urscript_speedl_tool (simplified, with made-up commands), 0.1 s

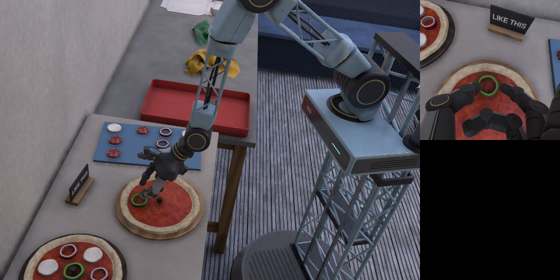R -89 1080 1073, -56 83 -5, -8 0 100, 36, tips 0 -29 176, 30 128 154, 0 31 178, -30 -25 119. Camera 1162, 7 62 78, 99 -12 0

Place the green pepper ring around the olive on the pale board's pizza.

speedl(in_tool([0.000, 0.000, 0.000, 0.05, 0.00, -0.07]), a=5)
rq_move(192)
set_thumb([0.000, 0.000, 0.000])
set_index([0.000, 0.000, 0.000])
set_middle([0.000, 0.000, 0.000])
set_ring([0.000, 0.000, 0.000])
